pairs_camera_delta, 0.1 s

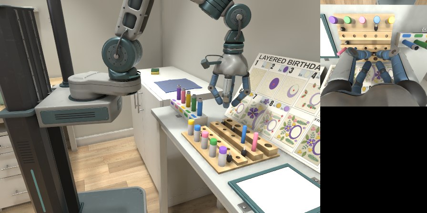R 228 -19 714, 2 92 38, 42 -36 83, 26, tips 0 -22 157, 23 0 157, 0 22 157, -22 0 157. Base. Camera 406, -3 -92 -38

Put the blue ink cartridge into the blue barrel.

position x=+22 y=+21 z=-38 rotation rx=-0.2 ry=+0.2 rz=-0.3 grip=+1 thumb thumb_x=+0 thumb_y=+0 thumb_z=+0 index index_x=+0 index_y=+0 index_z=+0 middle middle_x=+0 middle_y=+0 middle_z=+0 ring ring_x=+0 ring_y=+0 ring_z=+0 | base forward=+0 left=+0 turn_left=+0.0
